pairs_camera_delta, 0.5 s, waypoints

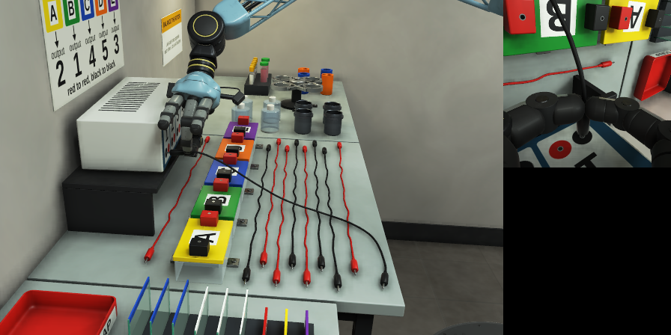R -134 -31 1086, -12 96 -27, -2 -27 -96, 0, tips 0 -14 157, 30 126 156, 0 8 159, -30 127 155. Base. Camera 550, 2 -92 -39

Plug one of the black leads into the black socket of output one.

position x=-13 y=-2 z=+1 rotation rx=+0.1 ry=+0.1 rz=+0.6 thumb thumb_x=+0 thumb_y=+13 thumb_z=-9 index index_x=+0 index_y=+0 index_z=+0 middle middle_x=+0 middle_y=-18 middle_z=-13 ring ring_x=+0 ring_y=+0 ring_z=+0 | base forward=+0 left=+0 turn_left=+0.0
